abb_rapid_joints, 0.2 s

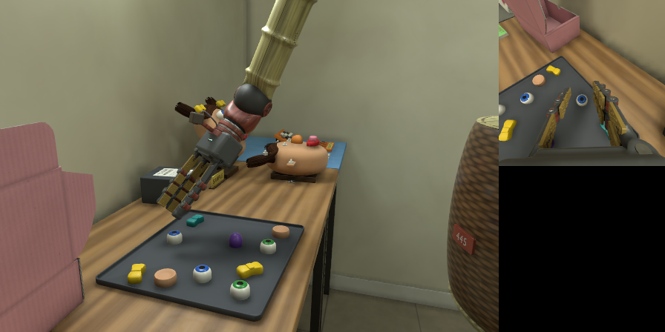R joints 26 38 41 76 90 36 38, 711 -149 86, 56 38 -73, 57 -82 1, 48. Torso joints 387. Camera 533 557 360, 4 -97 -26, -100 -4 0
MoveAbsJ [26.1,37.7,40.7,76.4,89.8,36.3,37.6], vmax, fine, tool0;
g_MoveTo 48.2;
Set_torso [387.5];

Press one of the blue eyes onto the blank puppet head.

MoveAbsJ [26.0,38.6,41.4,75.5,91.0,36.3,36.4], vmax, fine, tool0;
